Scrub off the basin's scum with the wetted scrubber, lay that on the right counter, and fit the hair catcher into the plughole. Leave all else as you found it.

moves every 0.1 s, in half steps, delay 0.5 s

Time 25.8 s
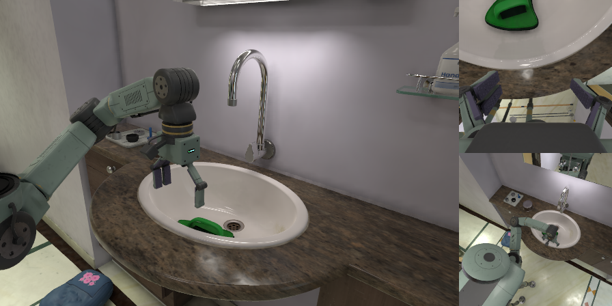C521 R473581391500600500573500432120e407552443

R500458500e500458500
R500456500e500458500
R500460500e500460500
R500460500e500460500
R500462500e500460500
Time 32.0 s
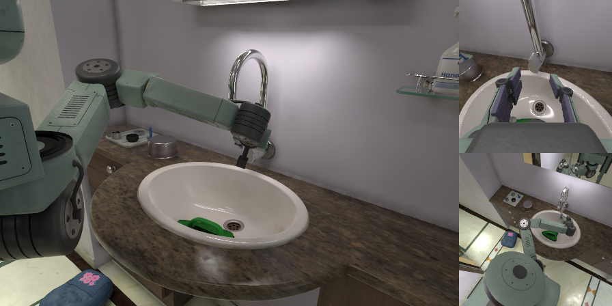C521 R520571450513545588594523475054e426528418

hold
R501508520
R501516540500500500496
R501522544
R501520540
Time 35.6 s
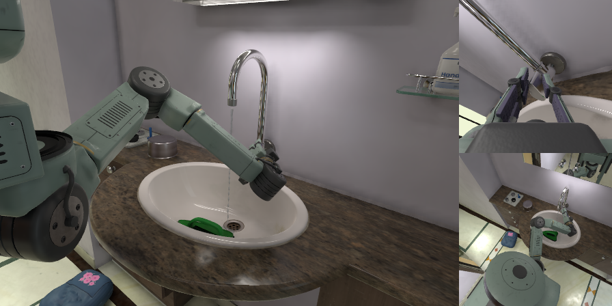C521 R527582465503501600568573498026e452531417

hold
hold
R503500495502498501528
hold
R501500496
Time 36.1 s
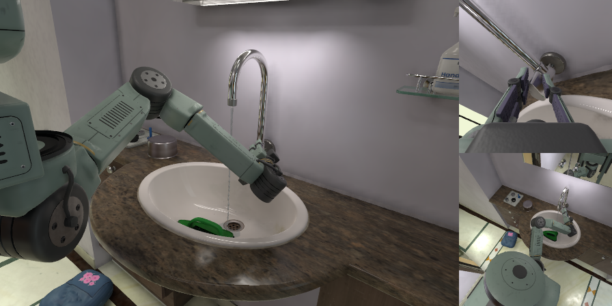C521 R527582465503501600568573498026e452531417

R498500499500500500500
R500500497
R499500494500500497500
R500500490491496489500
R499502487482492477500e487514508
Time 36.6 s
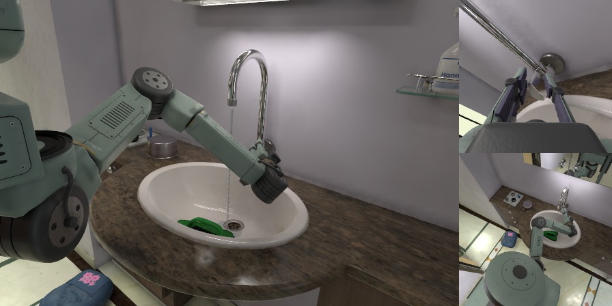C521 R528582464502500600568574499041e453531417

R498502486478490472500e483518510
R499502484477492474500
R499502484478492472500
R499502484480490473500
R499502484478490475500
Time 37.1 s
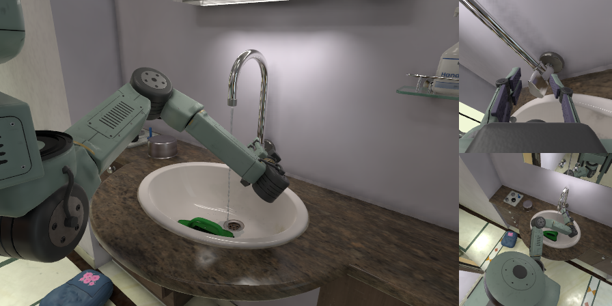C521 R528582462500507600574567495054e452532418

R500502483478492472500e486500502
R500502483478492472500e486490500
R500500486478492472500e484496501
R500502486477492474500
R500504483477492474500
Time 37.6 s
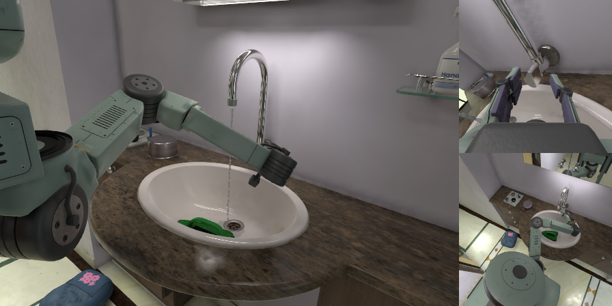C521 R527583458496528596589545491054e447536420

R500502483480492473500
R500502483478490472500
R499504484478490472500
R499504484478492472500
R494510484477492474500e469536510
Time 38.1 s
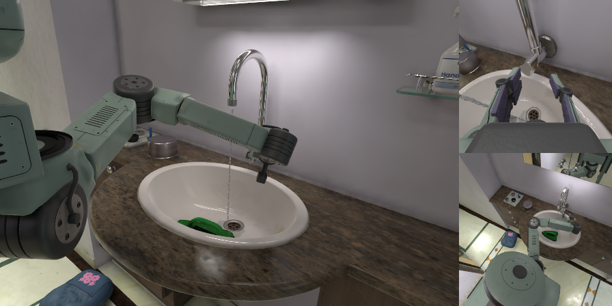C521 R527583453499548588598519491054e442536421

R493516483478490475503
R489522485479484481500
R484526484479480485500e492510501
R480534483478474489500e498494499
R475538483477472494500e500484497
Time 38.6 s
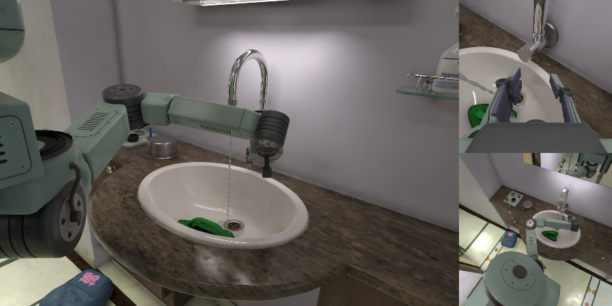C521 R527584449506565576600492499054e435543423

R474544482477472494500e497488498
R470546484477472494500
R470546484477472494500
R470548484477472494500e486516502
R468546483477474494500e481498499
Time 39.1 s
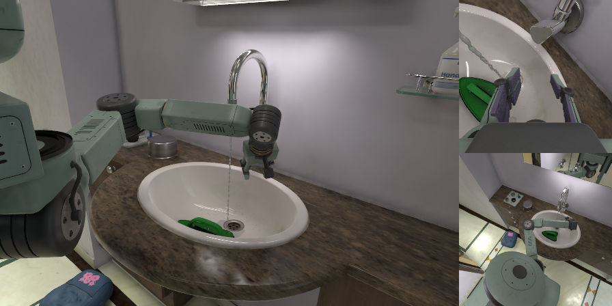C521 R522592444502578563596480521057e433545423

R461542482477472494500
R452536481477472494500
R440532477477472494500
R427524475477472494500
R418518477477472494500
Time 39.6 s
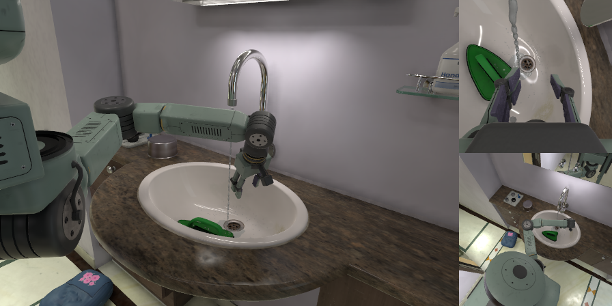C521 R514605440493589544585482549057e429547424

R422518482477472494500
R430522488476472493500
R460536501476472496500
R487544515478474497500
R501532513487484498500
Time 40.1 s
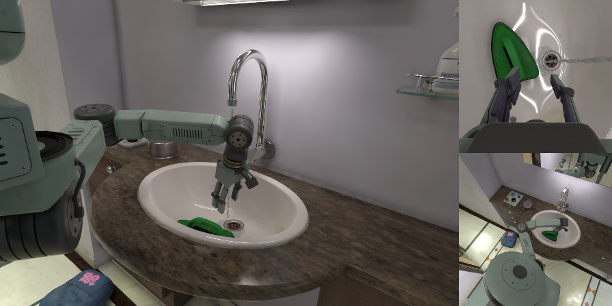C521 R497613434490597523568490572057e413554423

R501512506
hold
hold
hold
hold
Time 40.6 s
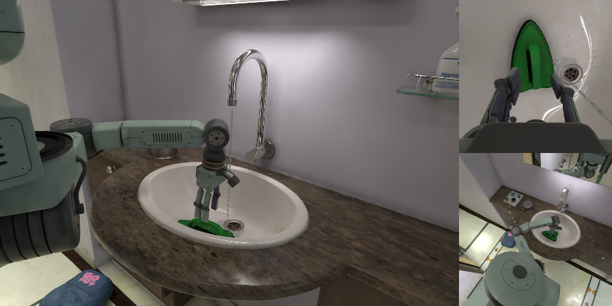C521 R488621434492600502550502587057e403563420

R498524499500498500483e498516499
R498546499502496501500e503526500
R498550499500496503500e503528500
R498538499
R497532500500498500500
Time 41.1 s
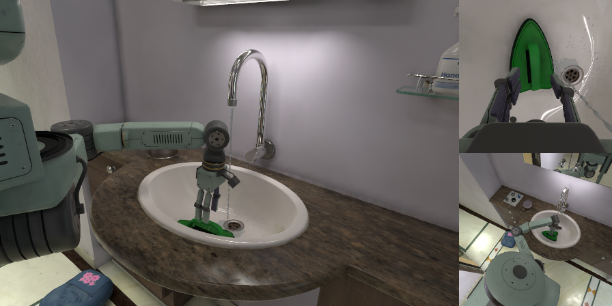C521 R488621434492600502550502587057e403563420

R497528500
R499518502
hold
hold
R500498497500500500460
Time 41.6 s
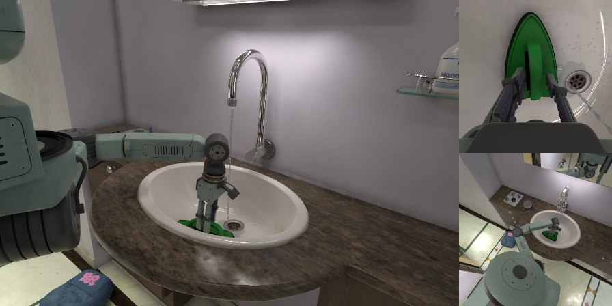C521 R487632434490600502547502588040e404569420

hold
R500500500
hold
hold
hold
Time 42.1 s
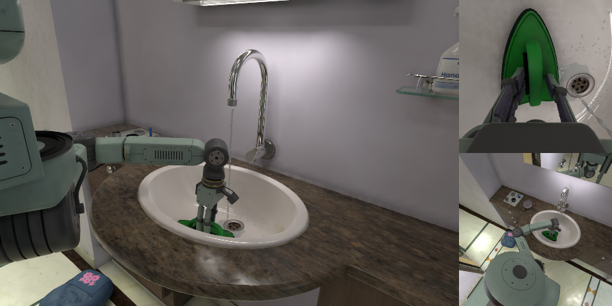C521 R487634434491600502547502588039e403570420

hold
hold
hold
hold
hold
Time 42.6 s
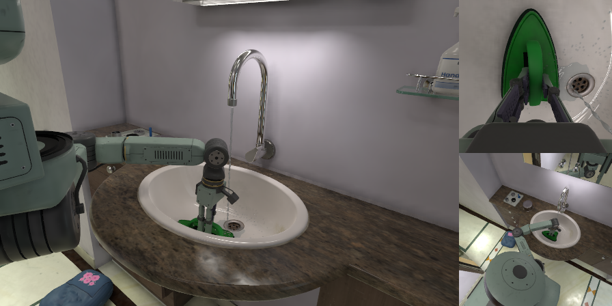C521 R487634434491600502547502588021e403570420

R502482501511502491500
R503468500523504482500
R506470499526506477500
R510484497523506477500
R511494495525506478500
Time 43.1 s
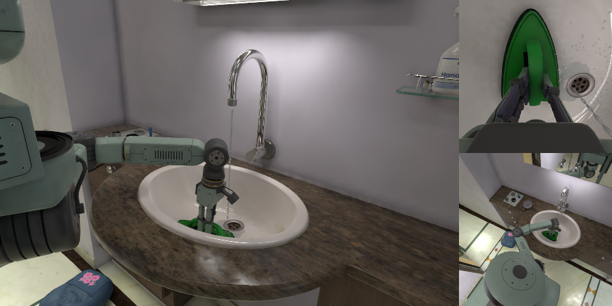C521 R487634434491600502547502588021e403570420

R510496492526506477500
R513496492526506477500
R513496495522504479500e466530479
R513498502515502486500e486522488
R513498509
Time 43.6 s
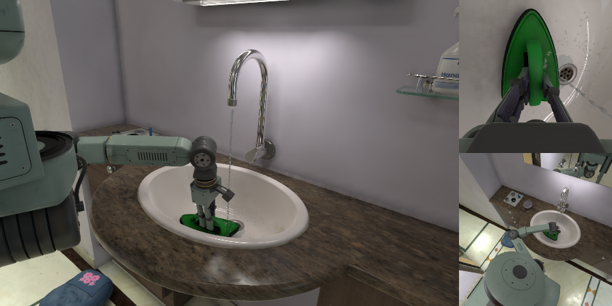C521 R489629434510597524549474583021e393569416

R508500510501502498500
R500500507
R494500505
R492500504
R494502505
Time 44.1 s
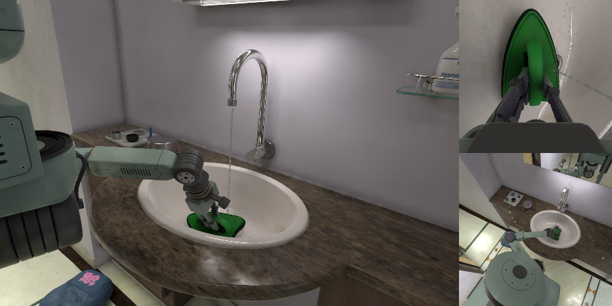C521 R493628433525589539546454576021e387574412

R495500504
R495500504
R494500505
R494500505
R494500505
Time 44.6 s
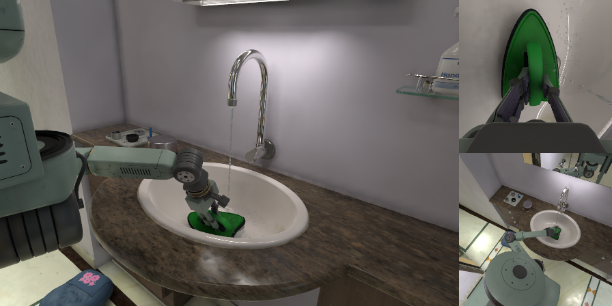C521 R492628435526589539546454575021e385574411

R494500505
R495500504
R495500504
R494500505
R494500505
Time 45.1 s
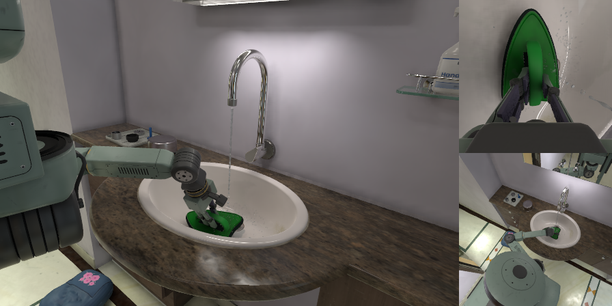C521 R490628436526589539546454575021e384574410

R495500504
R495500504
R494500505
hold
hold
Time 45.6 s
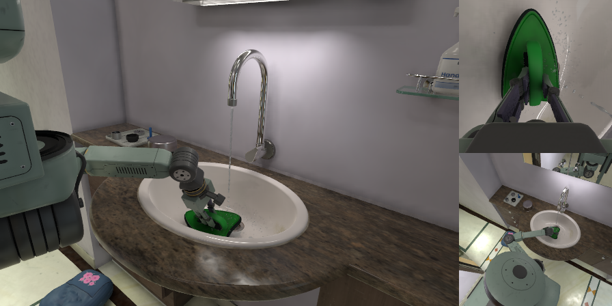C521 R489629438525589539546454575021e383573409

hold
hold
hold
hold
hold
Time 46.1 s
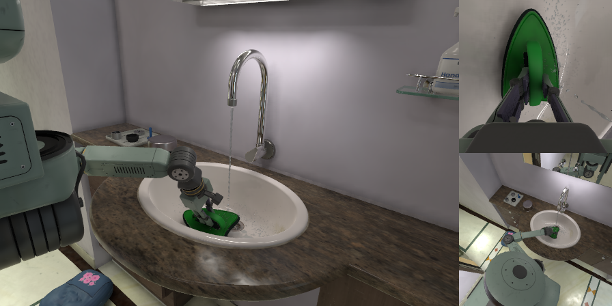C521 R487629438525589539546454575021e382573409

R506506499489498509500
R510512500477496518500
R514516500472496522500
R513514499471496521500
R511514498473496520500
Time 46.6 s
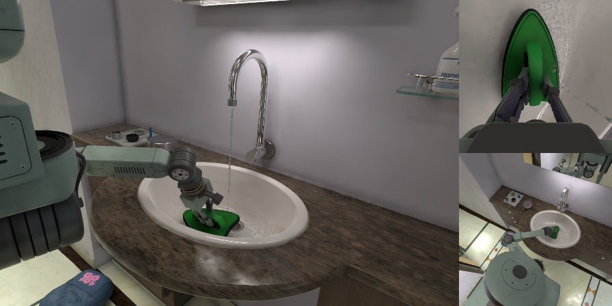C521 R488629438525589539546454575021e382573409

R508514499477498518500
R506518499482498515500
R501518498487498508500
hold
R500502500499500502500
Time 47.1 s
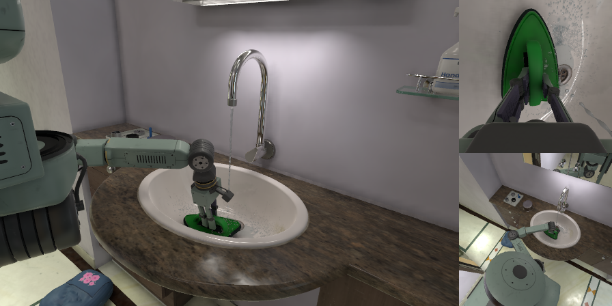C521 R491633438507598517549482585021e396569417

hold
hold
hold
hold
R500500500500500500525
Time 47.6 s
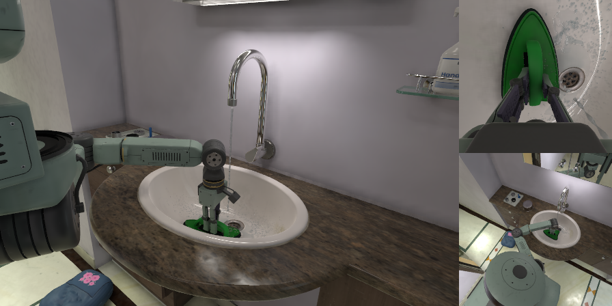C521 R491636438500600507550494587021e402570419

hold
hold
R500498500
R500496500
R500496500
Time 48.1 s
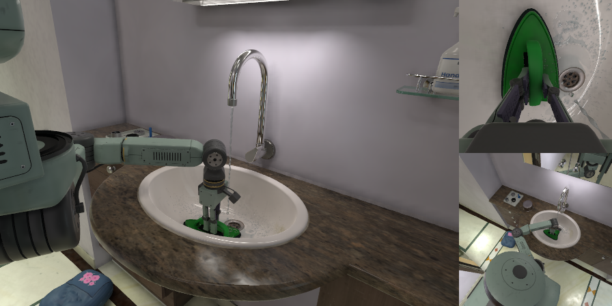C521 R491636438499600507550494587021e402570420

R498490499500500500508
R496452495503504502500e497482500
R494414491507508505500e500456503
R498408489511514508500
R503424485514518512500
